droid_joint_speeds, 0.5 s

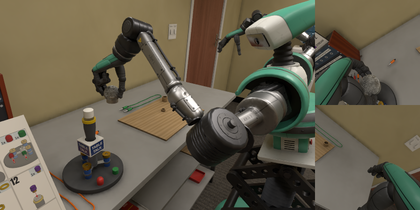R joints 62 118 -15 121 113 -74 21, 395 -376 300, 0 0 -100, 100 0 0, 96, tips 15 -12 123, 21 106 124, 4 106 125, -13 107 122, -28 104 102. L joints 75 84 -28 104 78 -91 27, 501 444 253, 0 -2 -100, -98 -19 1, 45, tips 15 -15 124, 24 -75 126, 7 -75 125, -10 -43 56, -22 -42 51. Torso joints 157. Base. Camera 21 890 496, 51 -76 -40, -82 -57 4

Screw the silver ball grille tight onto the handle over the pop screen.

[0.00, 0.00, 0.00, 0.00, 0.00, 0.00, 0.00, 0.00, 0.000, 0.000, 0.000, 0.000, 0.000, 0.000, 0.000, 0.000, 0.000, 0.000, 0.000, 0.000, 0.000, 0.000, 0.000, 0.16, -0.08, 0.07, -0.47, -0.27, -0.19, -0.19, 0.69, 0.000, 0.000, 0.000, 0.000, 0.000, 0.000, 0.000, 0.000, 0.000, 0.000, 0.000, 0.000, 0.000, 0.000, 0.000, 0.000, 0.000, 0.000, 0.000]
